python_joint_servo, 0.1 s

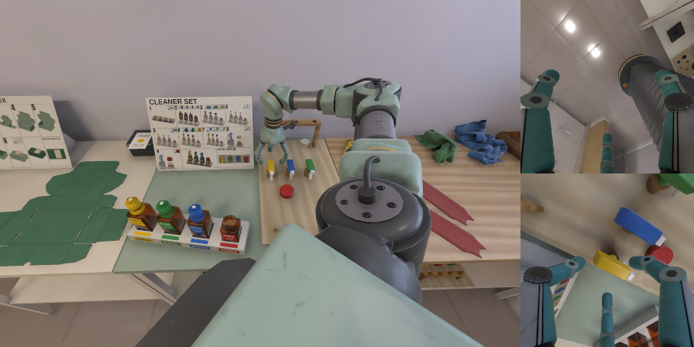R joints 69 80 -84 88 -119 90 33, 403 -558 110, 0 1 -100, -64 77 0, 72, tips 0 -44 146, 38 22 146, -38 22 146. L joints 138 85 -112 124 -126 141 -73, 304 428 349, 0 0 -100, 50 -87 0, 142, tips 0 82 147, 71 -41 147, -71 -41 147. Torso joints 425. Base. Head -52 47. Camera 73 -63 659, 41 -53 -74, -79 -61 0
right.servo_j([1.205, 1.391, -1.460, 1.541, -2.084, 1.566, 0.569])
right.gripper.move(0.072)
right.move_thumb(0.000, -0.044, 0.146)
right.move_index(0.038, 0.022, 0.146)
right.move_middle(-0.038, 0.022, 0.146)
left.servo_j([2.409, 1.487, -1.950, 2.162, -2.200, 2.458, -1.281])
left.gripper.move(0.142)
left.move_thumb(0.000, 0.082, 0.147)
left.move_index(0.071, -0.041, 0.147)
left.move_middle(-0.071, -0.041, 0.147)
torso.move(0.425)
base.move(0.000, 0.000, 0.000)
head.move(-0.909, 0.826)

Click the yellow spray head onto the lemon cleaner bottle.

right.servo_j([1.202, 1.393, -1.460, 1.537, -2.083, 1.561, 0.565])
right.gripper.move(0.073)
right.move_middle(-0.038, 0.022, 0.147)
head.move(-0.907, 0.826)
